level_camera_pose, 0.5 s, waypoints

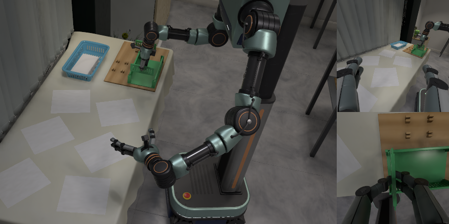R -5 1195 1585, -12 99 9, 21 -6 98, 0, tips 0 -7 144, 12 7 146, -12 6 146. L -19 1037 952, -47 23 85, 88 -1 48, 126, tips 0 75 145, 12 -74 147, -12 -74 147. Base. Camera 2064, 7 68 73, 99 -11 0
R499799646488599509521494598000t500500500i500500500m500500500 L495759488453523585588499548126t500500500i500500500m500500500 B500500500

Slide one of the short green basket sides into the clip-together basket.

R499802641488599508520495598000t500532478i500474485m500473483
